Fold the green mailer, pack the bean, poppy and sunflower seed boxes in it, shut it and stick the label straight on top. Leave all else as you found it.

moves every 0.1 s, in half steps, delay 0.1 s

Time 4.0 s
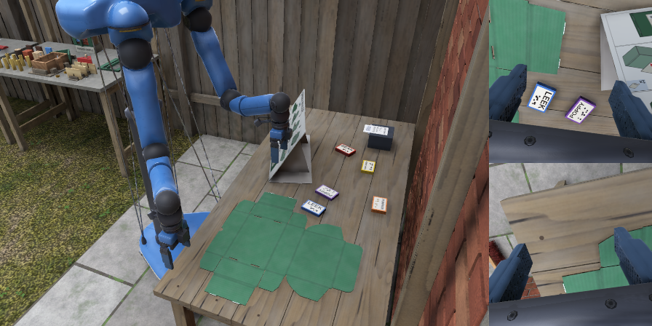C535 R433744468500600500541500591094e410691544 L525716572500600500541500591094e477681631

hold
B500498500
B500492500
B501483500
B501474500
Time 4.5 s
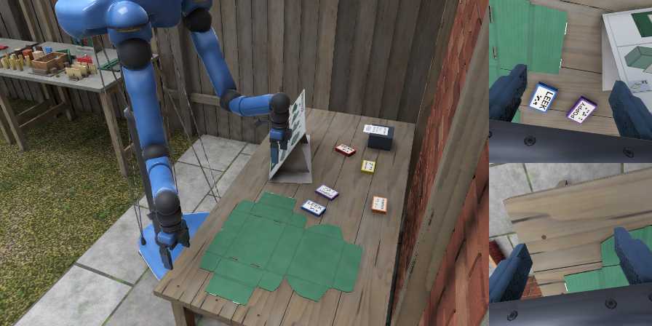C535 R433743467500600500541500591094e409691543 L525716571500600500541500591094e476681630

B501467500
B501461500
B501455500
B501451500
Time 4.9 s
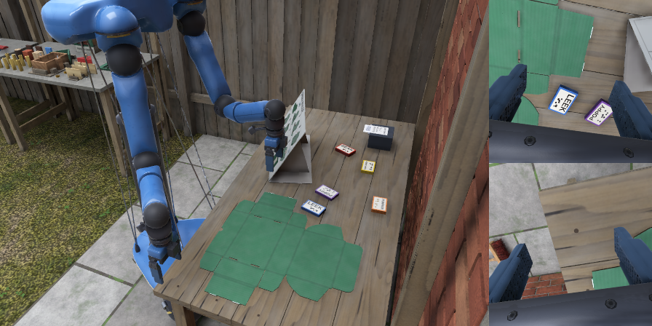C535 R427744452500600500541500591094e404692530 L518716556500600500541500591094e471681617

B502449500
B502447500
B502446501
B501447501
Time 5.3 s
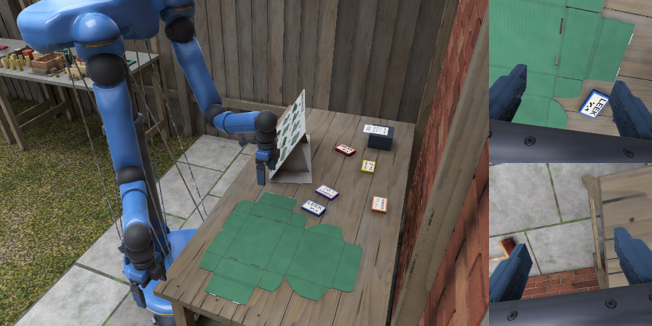C535 R418744430500600500541500591094e395691509 L509716534500600500541500591094e462681596

B501449500
B501452500
B501457500
B501463500
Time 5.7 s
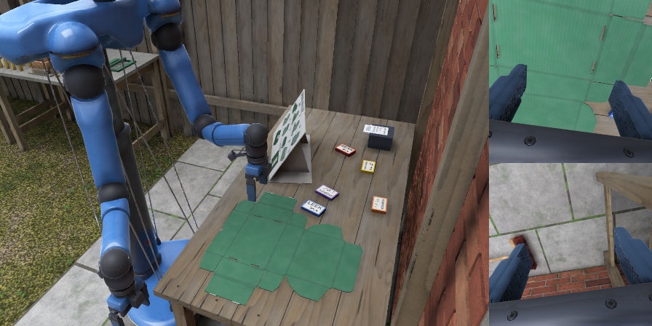C535 R409744409500600500541500591094e386691487 L501716513500600500541500591094e453681575

L502500504 B501470500
B501477500
B501484500
B500492500
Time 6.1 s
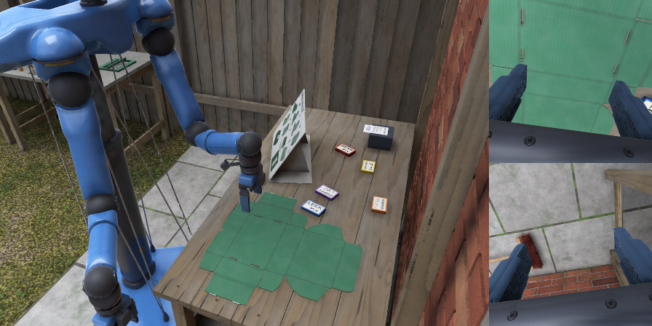C535 R404744397500600500541500591094e381691474 L496716501500600500541500591094e448681562

hold
hold
hold
hold
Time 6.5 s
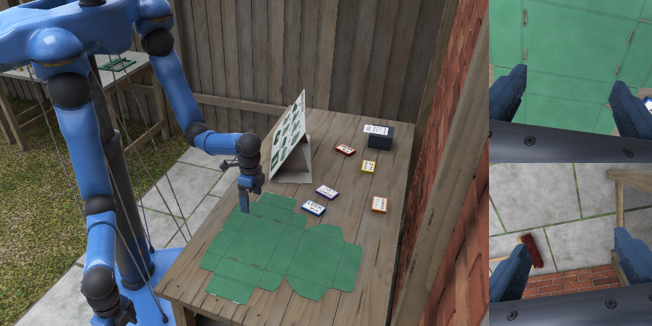C535 R404744397500600500541500591094e380691473 L496716501500600500541500591094e447681560

hold
R516498523502500499495 L499512521498500501495
R535494552502500499487 L501524547496500500485
R553490579 L501532573496500500500
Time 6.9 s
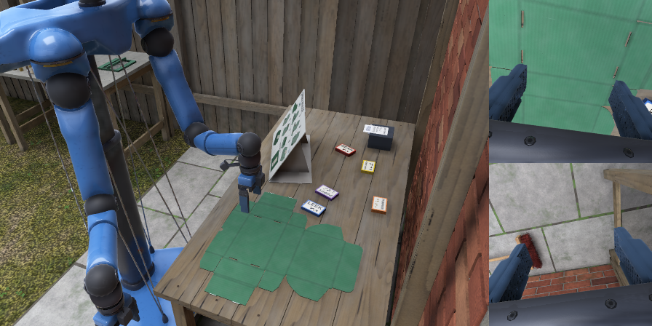C535 R407744400500600501541499591094e380692474 L495718504500600499541501591094e447682562

R564486593502500499479 L501534591494500501473
R567486599 L499534597495502503500
R566488597504500498491 L493530595497502504487
R566490597 L490528592497500504500
